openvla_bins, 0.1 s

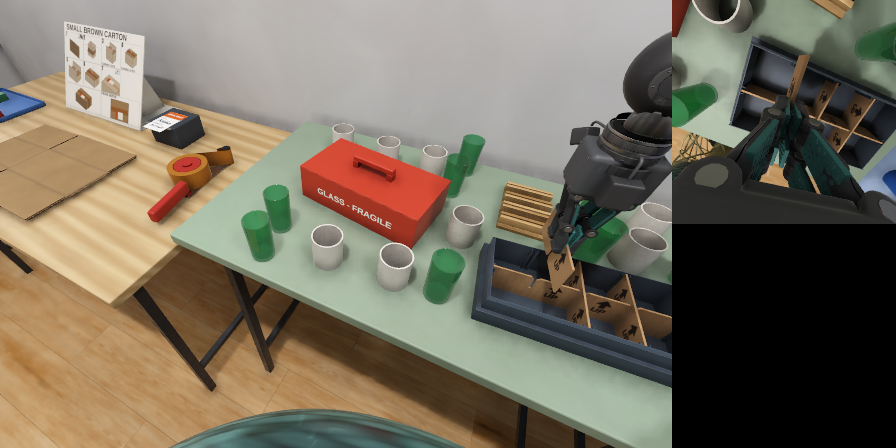R 340 17 476, 0 71 71, 95 22 -22, 2. Base. Camera 498, 0 -71 -70

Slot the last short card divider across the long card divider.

127 134 131 127 130 130 0 128 128 128
